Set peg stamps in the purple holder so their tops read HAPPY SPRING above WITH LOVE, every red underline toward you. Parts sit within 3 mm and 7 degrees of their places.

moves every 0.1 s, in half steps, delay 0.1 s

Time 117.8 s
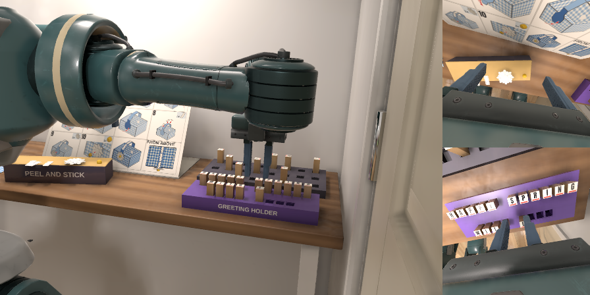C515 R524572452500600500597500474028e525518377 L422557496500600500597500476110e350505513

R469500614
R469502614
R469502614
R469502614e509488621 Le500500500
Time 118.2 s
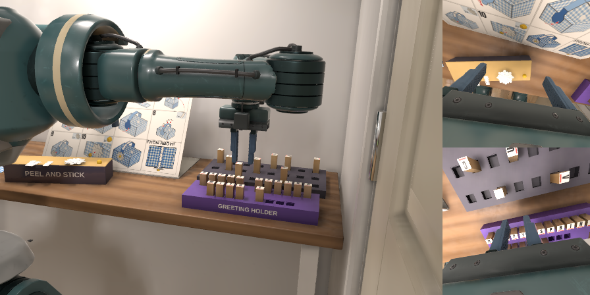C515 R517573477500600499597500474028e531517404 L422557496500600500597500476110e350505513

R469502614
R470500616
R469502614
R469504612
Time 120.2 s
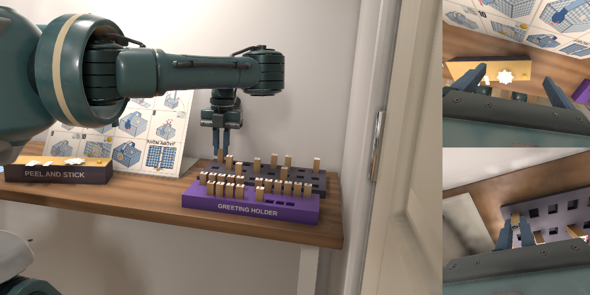C515 R506582516500600500597500474015e524518444 L422557496500600500597500476110e350505513

R500456500500502500500
R502436496500518500500
R505428488500534500500
R512444465500538500500
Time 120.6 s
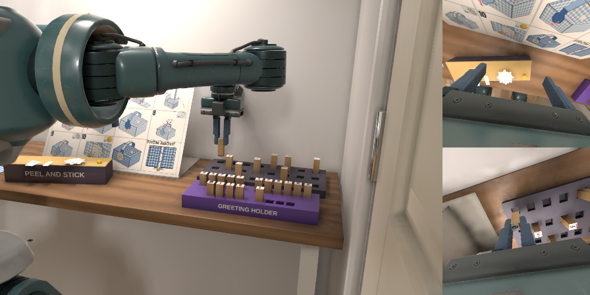C515 R506572516500600500594500465015e524515443 L422557496500600500597500476110e350505513

R520468439500540500500e523484439
R530488411500548500500
R535496393499558501500
R538500387499560501500
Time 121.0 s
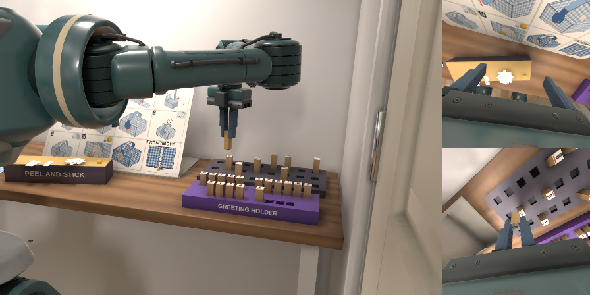C515 R511565501500600501577500436015e529512430 L422557496500600500597500476110e350505513

R540502386499562501500
R538502387500562500500
R538502387500562500500
R539504384499562501500
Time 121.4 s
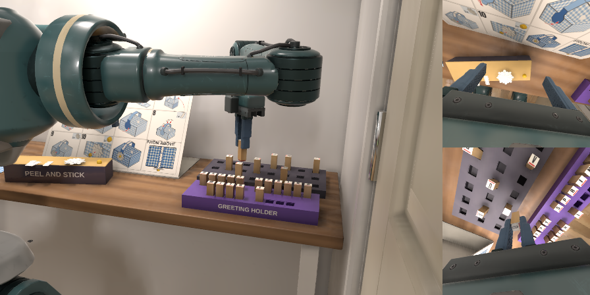C515 R521565473500600501535501406015e531516398 L422557496500600500597500476110e350505513

R539504384499562501500
R538502387499560501500
R537502394499558501500e456518400
R529504415500548500500e459518421
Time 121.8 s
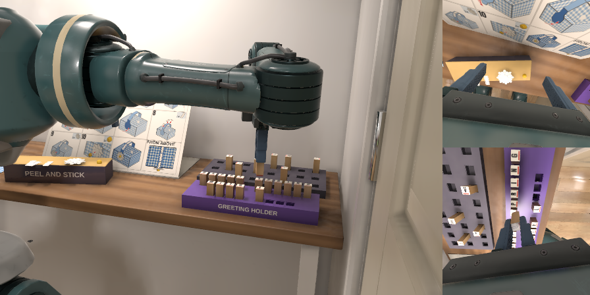C515 R528566451500600500495500400015e526519379 L422557496500600500597500476110e350505513

R519506440499534499500e469514447
R510504469499516499500
hold
hold
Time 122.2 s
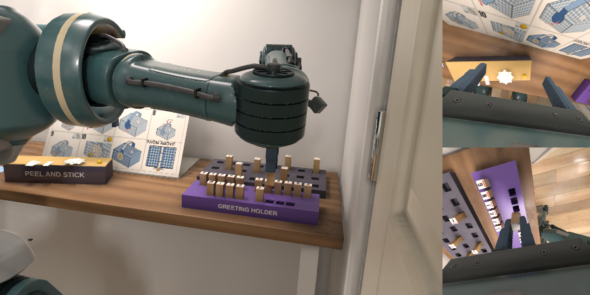C515 R532567440500600500474500403015e519522367 L422557496500600500597500476110e350505513

R501500501
R501504501
R501524501
R500542500
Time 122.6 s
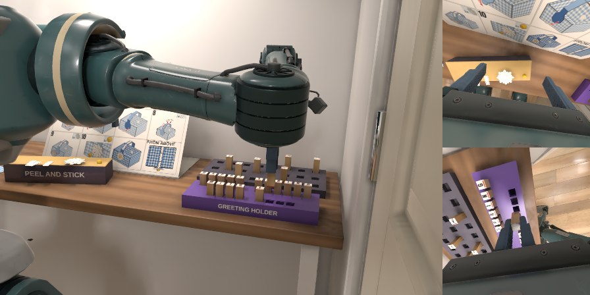C515 R532568440500600500474500403015e519522367 L422557496500600500597500476110e350505513

R500544500
R499538501
R500534500
R500532500501500501500
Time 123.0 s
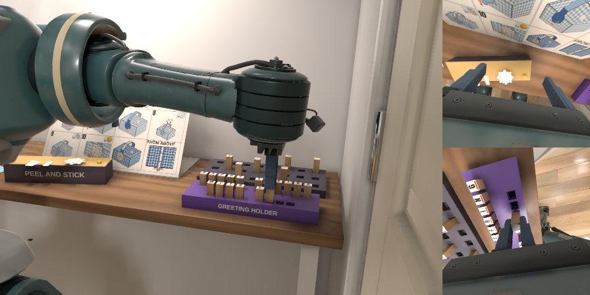C515 R532578440501600500474500403015e518521366 L422557496500600500597500476110e350505513

R500526500
R500518500500500500513
hold
hold
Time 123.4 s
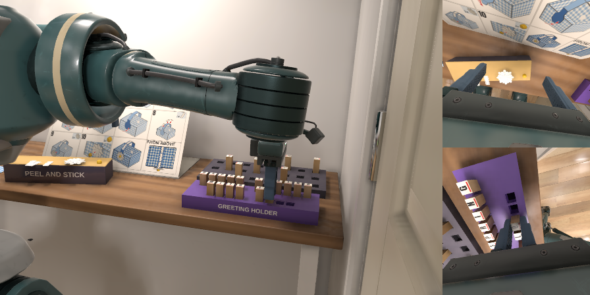C515 R532582440500600500474500403021e519521366 L422557496500600500597500476110e350505513

hold
R500496500
R500472500e499506499
R501450504500496500500e501506501
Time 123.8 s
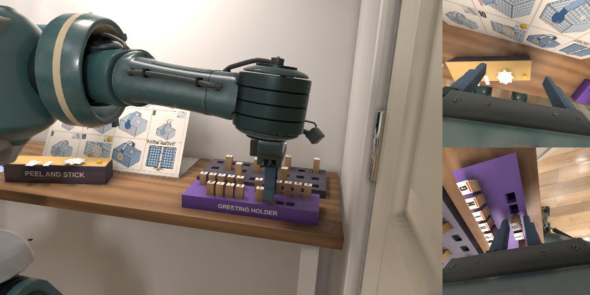C515 R532581440500600500474500403028e519521366 L422557496500600500597500476110e350505513

R506454519500478500500e512502519
R514472536500454500500e523496541
R524488559499426499500e534492558
R529498577499406499500
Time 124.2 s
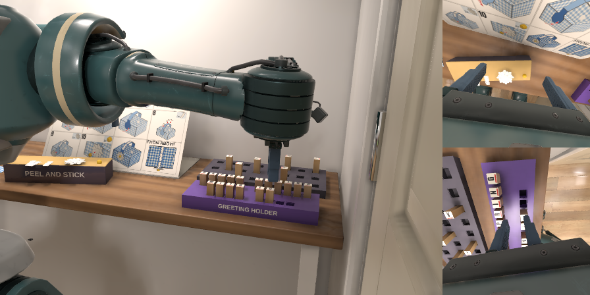C515 R534572446500600500498500400028e521521370 L422557496500600500597500476110e350505513

R529502587500396500500
R531502588500394500500
R531504585501394499500
R530506581501398499500
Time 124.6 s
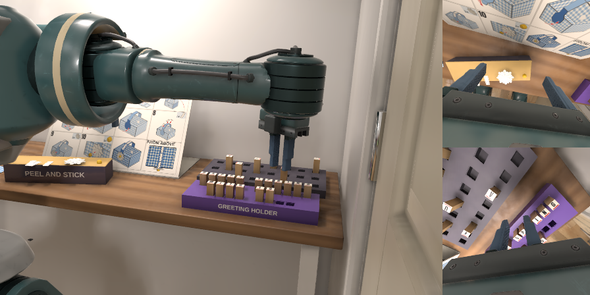C515 R541573464500600500568500427028e529518388 L422557496500600500597500476110e350505513

R524508565500418497500
R517508546501444499500
R509504522501470499500
R503500506
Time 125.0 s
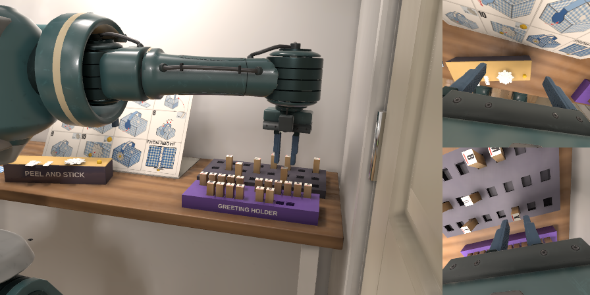C515 R545574477500600500596500473028e531516403 L422557496500600500597500476110e350505513

R500500500500498500500
hold
hold
R500520500
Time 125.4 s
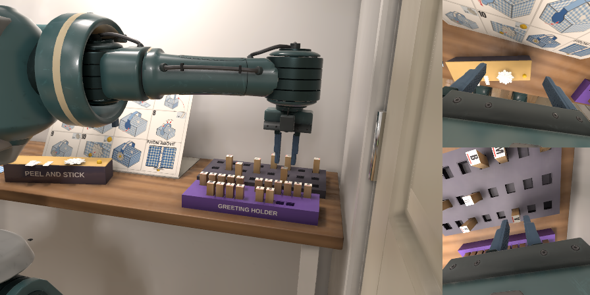C515 R545574477500600500597500475028e531516403 L422557496500600500597500476110e350505513

R499536501
R499538501
R500526500500502500472
R500514497
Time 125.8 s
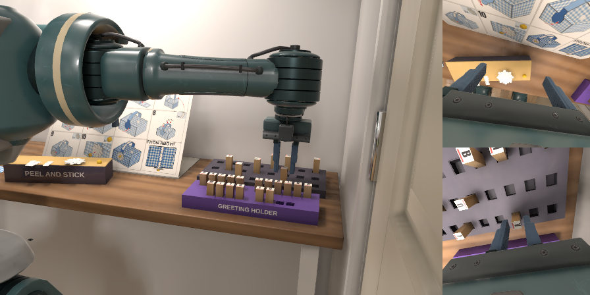C515 R545581477500600500597500474028e532517404 L422557496500600500597500476110e350505513

R500504500
hold
R500496500
R500478500
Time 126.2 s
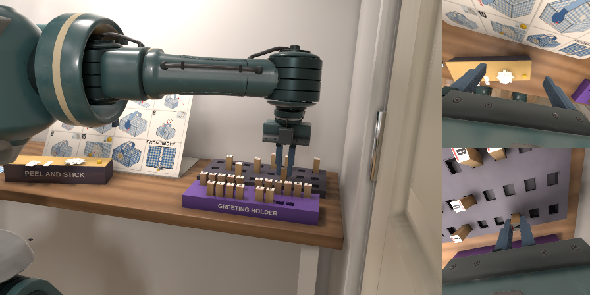C515 R545582477500600500596500474015e532517404 L422557496500600500597500476110e350505513

R500456500500496500500
R499436496500482500500
R498430489500466500500
R494444473500452500500
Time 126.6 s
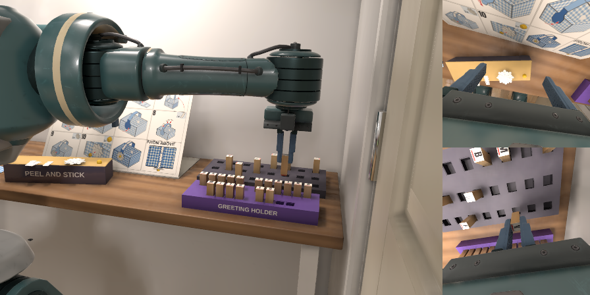C515 R545571477500600500598500483015e531516403 L422557496500600500597500476110e350505513

R491468454499444499500
R486488434499430499500
R486498421500416500500e483514424
R483502416500408500500e477522418 Le501494499
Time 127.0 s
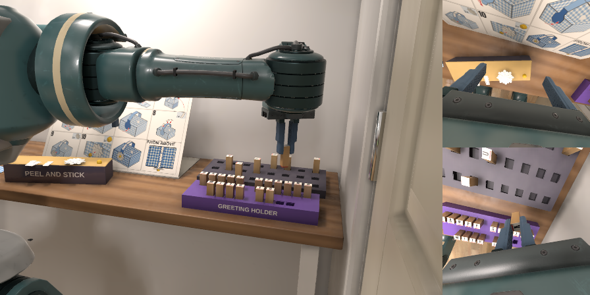C515 R542565463500600500593500538015e529517389 L422557496500600500597500476110e350505513

R482502417500406500500
R482504417500406500500
R483506418497410500500
R485506435497428500500e469514445
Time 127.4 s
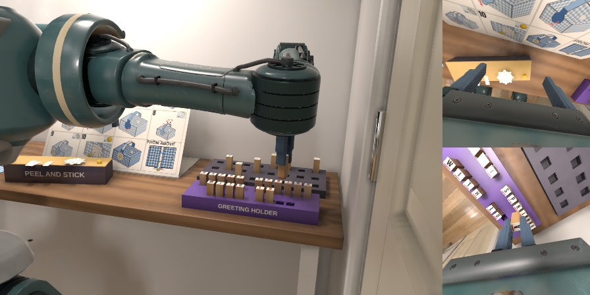C515 R539566447500600501554499584015e524520376 L422557496500600500597500476110e350504513

R490506456500450500500e476514465
R497504479500474500500
hold
R500500500
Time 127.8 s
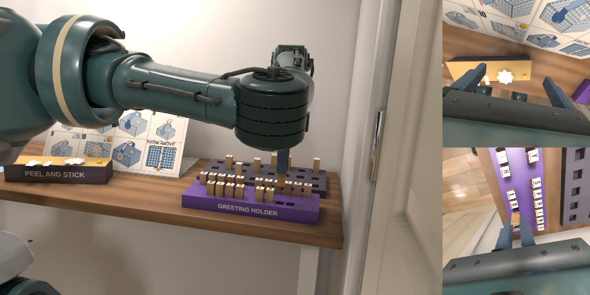C515 R537567439500600500525500597015e519523367 L422557496500600500597500476110e349504513

hold
R500504500
R501524499
R501542499
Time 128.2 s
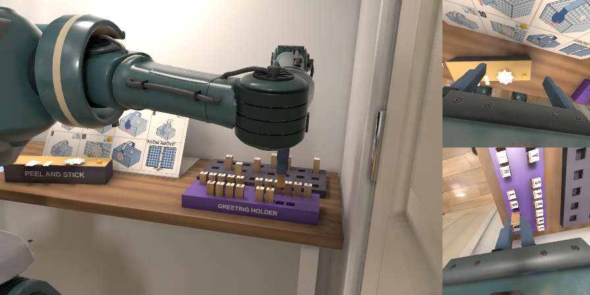C515 R537568439500600500526500597015e519523367 L422557496500600500597500476110e349504513

R501544499
R500538500
R500534500
R500534500
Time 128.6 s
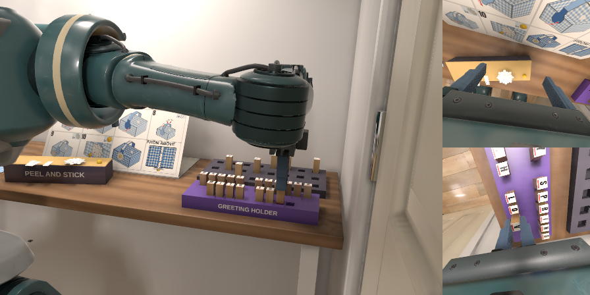C515 R537577439500600500526500597015e518522366 L422557496500600500597500476110e349504513

R500526500
R500518500500500500513e499508499
Re499508499
hold
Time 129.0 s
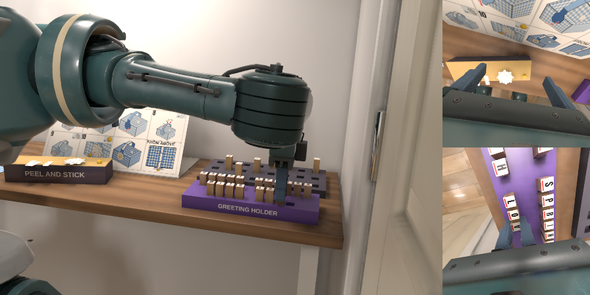C515 R537582438500600500526500597020e518522366 L422557496500600500597500476110e349504513

hold
R500496500
R500472500
R501450504500504500500
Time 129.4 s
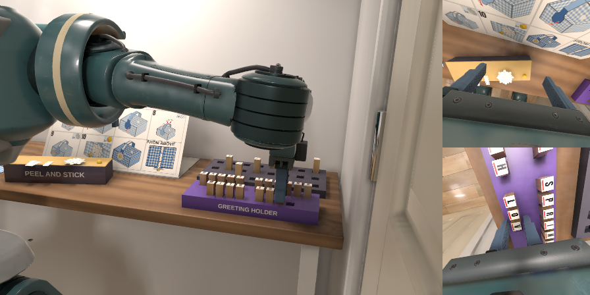C515 R537581438500600500526500597028e518523366 L422557496500600500597500476110e349504513

R511454525500518500500
R527470548500536500500
R544488579501558501500
R557498602500576500500
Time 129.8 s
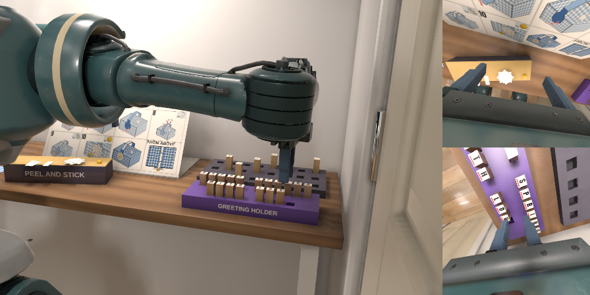C515 R541572446500600500544500590028e521521371 L422557496500600500597500476110e349504513

R561502612500584500500
R562502614500586500500
R564502612500584500500
R562502614500584500500
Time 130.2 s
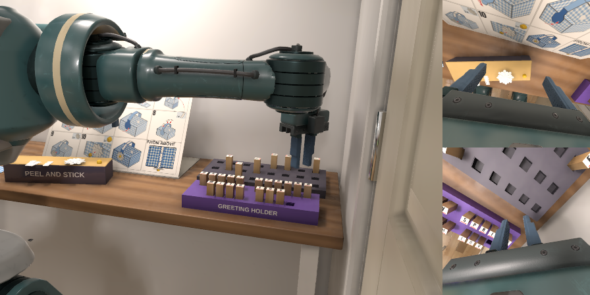C515 R554573469499600500588501548028e530517395 L422557496500600500597500476110e350504513

R560504608501580499500e499484633
R557504602501576499500e486482631
R549502585500564497500e478496619
R538508566500548497500e472506598
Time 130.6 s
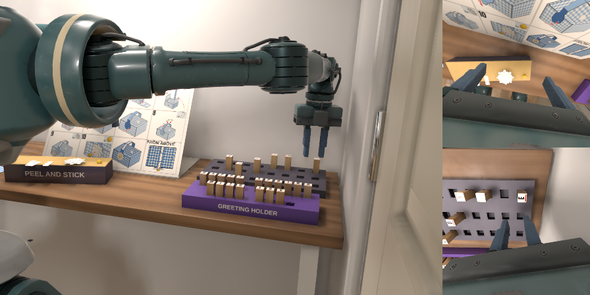C515 R566573492499600500600501492028e530514424 L422557496500600500597500476110e350504513

R524508538501528499500
R511502515501512499500
hold
hold
